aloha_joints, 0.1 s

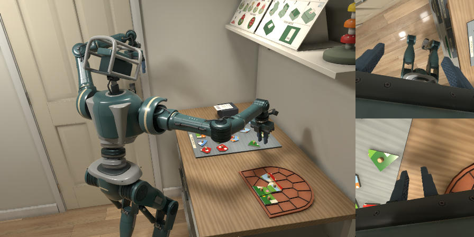R joints 107 94 -105 81 -93 82 9, 365 -640 88, 15 -7 -99, -37 -93 1, 24. L joints 153 31 -120 91 -39 99 -131, 386 158 388, 0 0 -100, 0 -100 0, 110. Torso joints 358. Base. Camera -866 -915 834, 76 48 -44, 51 -86 -7
[2.668, 0.537, -2.095, 1.580, -0.682, 1.729, -2.280, 1.00, 1.861, 1.648, -1.832, 1.420, -1.629, 1.437, 0.156, 0.22, 0.358, 0.000, 0.000, 0.000]

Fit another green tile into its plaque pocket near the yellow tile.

[2.668, 0.536, -2.095, 1.579, -0.682, 1.729, -2.280, 1.00, 1.811, 1.506, -1.842, 1.336, -1.603, 1.353, 0.239, 0.22, 0.358, 0.000, 0.000, 0.000]
